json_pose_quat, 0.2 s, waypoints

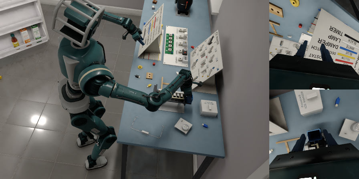R 640 -300 121, 31 -18 -93, -49 -87 0, 60. L 539 260 173, 57 -14 -81, 26 97 2, 44. Base. Camera -149 -1064 1371, 29 58 -76, 92 -38 6
{"right": {"position": [0.640, -0.300, 0.121], "rotation": [0.048, 0.951, -0.251, 0.175], "gripper": 0.060}, "left": {"position": [0.539, 0.260, 0.173], "rotation": [0.308, 0.125, 0.942, -0.032], "gripper": 0.044}, "base": [0.000, 0.000, 0.000]}

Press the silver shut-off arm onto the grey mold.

{"right": {"position": [0.637, -0.300, 0.143], "rotation": [0.047, 0.950, -0.256, 0.174]}}
